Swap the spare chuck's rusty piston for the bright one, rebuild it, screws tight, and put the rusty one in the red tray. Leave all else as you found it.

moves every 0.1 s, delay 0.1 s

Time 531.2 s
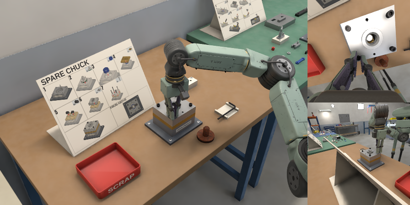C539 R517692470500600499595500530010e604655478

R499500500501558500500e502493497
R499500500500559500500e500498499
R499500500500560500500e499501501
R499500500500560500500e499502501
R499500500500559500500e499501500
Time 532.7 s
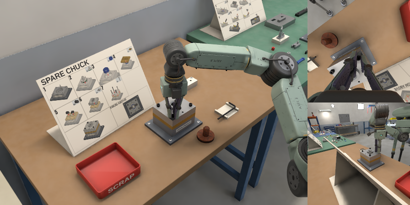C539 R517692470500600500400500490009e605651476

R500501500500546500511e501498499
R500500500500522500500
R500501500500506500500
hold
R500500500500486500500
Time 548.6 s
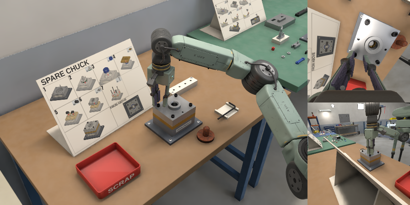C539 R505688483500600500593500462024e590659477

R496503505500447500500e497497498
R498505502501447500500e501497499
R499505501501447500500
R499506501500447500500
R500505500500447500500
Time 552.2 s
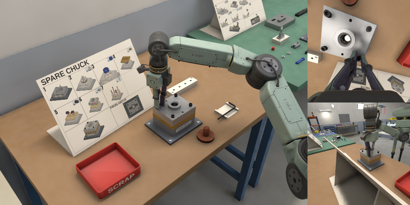C539 R504692485500600500440500420010e591650473

R499500501500559500500
R500500501500560500500e500501500
R500500501500559500500e500502501
R500500501500560500500
R500500500500550501511e501503502
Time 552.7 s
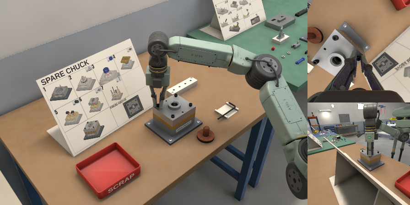C539 R503692485500600500402500519010e591651473

R500500500500528501500
hold
hold
R500500500500500500500
hold
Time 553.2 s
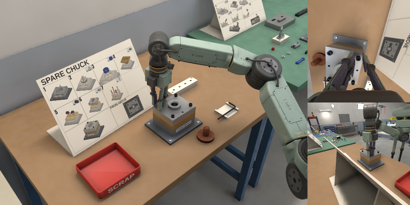C539 R503692485499600500420499561021e591651474

R500500500500491500500
R500500500500468499500
R500500500500448499500
R500501500500441500500
R500500500500441500500
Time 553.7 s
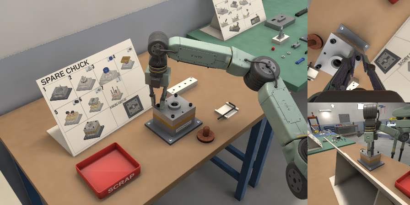C539 R503692485500600500401500511021e590653474

R500500500500440500500
R500500499500442500500
R500500499500441500500
R500500500500441500500
R501500500500440500500
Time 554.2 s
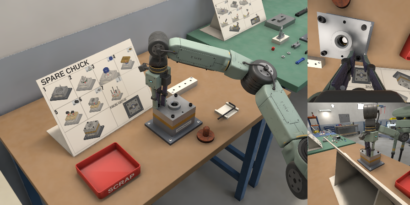C539 R503692485500600500447500415021e589658476

R501501500500441500500
R500500500500441500500e500500500
R500500500500441500500
R500500500500440500500
R500500500500440500500e500501500
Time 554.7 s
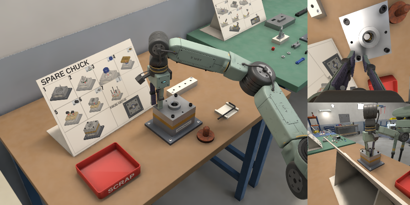C539 R504692485500600500553500415021e589661477

R500500500500441500500e502494498
R501500500501439500500
R500500501501440500500
R500500501500440500500e499503501
R500500500500441500500e501496499
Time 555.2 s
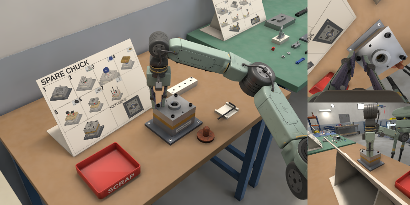C539 R504692485500600500600500510021e589661477

R500500500500440500500
R500500500500441500500
R499500500500450500500
R500500500500473500500
R500500500
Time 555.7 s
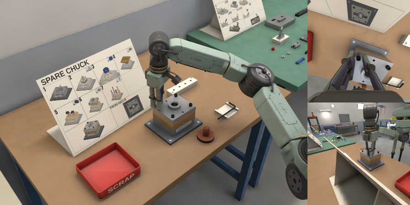C539 R504692485499600500545500589021e588662477

R500500500500499500500
hold
R500500500
R500500500500500500479
hold
hold
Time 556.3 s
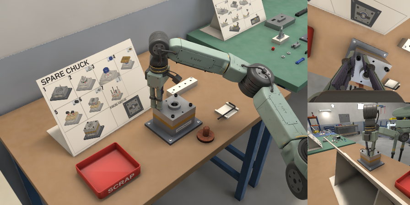C539 R504692485499600500542500591017e588663478

hold
hold
hold
hold
hold
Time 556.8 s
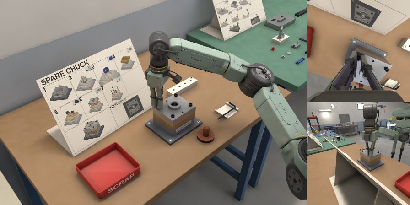C539 R504692485500600500542500591009e588663478

R500500500500510500500
R500500500501533499500
R500500500501552499500
R500501499500559500500
R500501500500560501500
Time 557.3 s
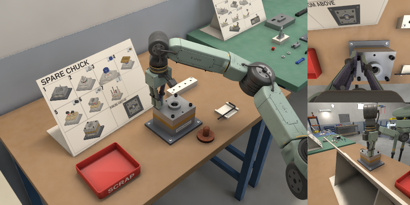C539 R504692485500600500584500555008e589661477

R500501500500558500500
R499501500500559500500
R499501500500560500500
R499501500500559500500
R499501500500559500500
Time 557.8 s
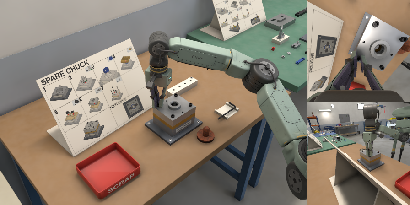C539 R504692485500600500586500449008e590657476

R499501500500559500500e503486495
R499501500501559500500
R499501500501560500500e501491496
R499501500500560500500e500500499
R499501501500560500500
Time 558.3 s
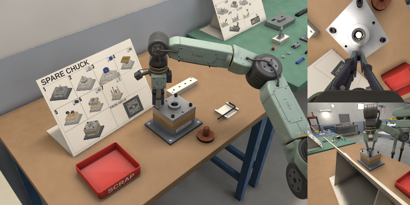C539 R504692485500600500492500400008e591651473

R499501501500559500500e500501500
R500501501500559500500e500502501
R500501501500559500500
R500501501500560500500e500502501
R500501501501560500500
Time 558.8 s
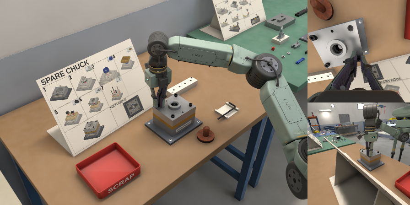C539 R503692485500600500407500464008e591650473

R500501500501559500500e501501501
R500501500500559500500e501502501
R500501500500551500512
R500501500500527500500
R500501500
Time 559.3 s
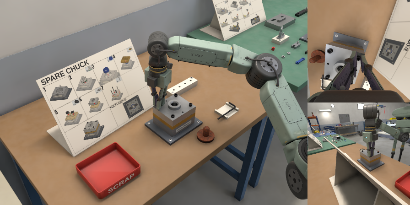C539 R504692485500600500419500559012e591650473

hold
R500499500500490500500
R500499500500468500500
R500500500500449500500
R500501500500442500500
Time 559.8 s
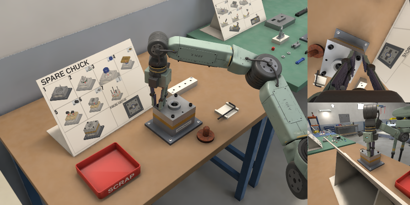C539 R503692485500600500405500532020e591651473

R500500499500441500500
R500500499500440500500
R500500499500440500500
R500500500500441500500
R501500500500440500500
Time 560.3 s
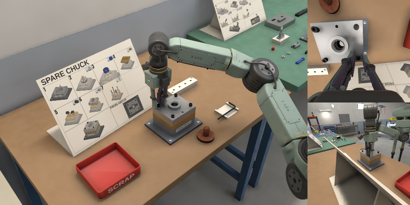C539 R504693485500600500429500430020e590656476

R500500500500440500500
R500500500500440499500
R500500500500441499500
R500501500500441500500e500503501
R501500500500440500500
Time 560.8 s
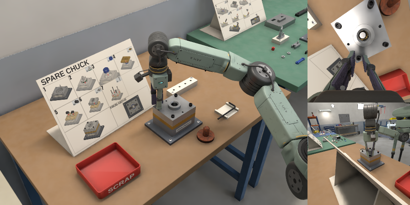C539 R504692485500600500532500405020e589660477

R501500500500440500500e500501501
R500500500500440500500
R500500500500440500500e501497499
R500500500500440500500
R500500501500441500500
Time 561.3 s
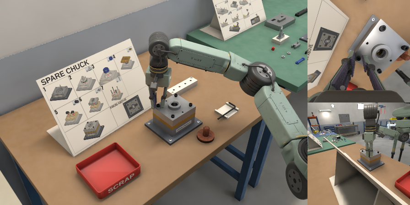C539 R504693485500600500599500488020e589661477

R500500501500440499500
R500501500500440499500e501494498
R499500500500441500500
R500499500500451500500
R500500500500473500500
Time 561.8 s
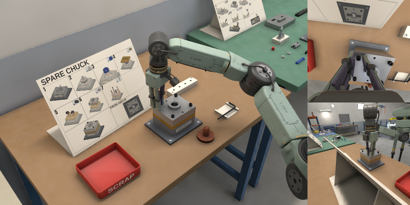C539 R504692485500600500556500583020e589661477

hold
hold
hold
R500500500500500500479
R500500500
hold
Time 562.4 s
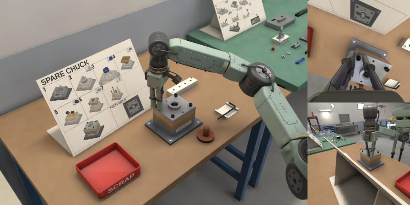C539 R504692485500600500543500590020e589662477

hold
hold
hold
hold
hold
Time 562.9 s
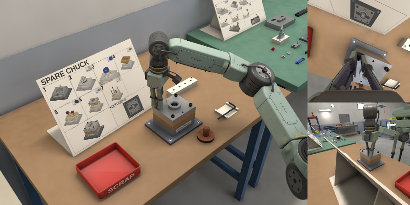C539 R504692485500600500543500590010e589662477

R500500500500509500500
R500501500500532500500
R500501500500551500500
R500501500500559500500
R499501500500560500500
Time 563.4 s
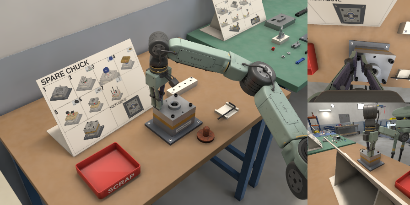C539 R504692485500600500576500565010e589660477

R499501500500559500500e504488496
R499501500500560500500
R499501500500560501500
R499501500500560500500
R499501500500559500500
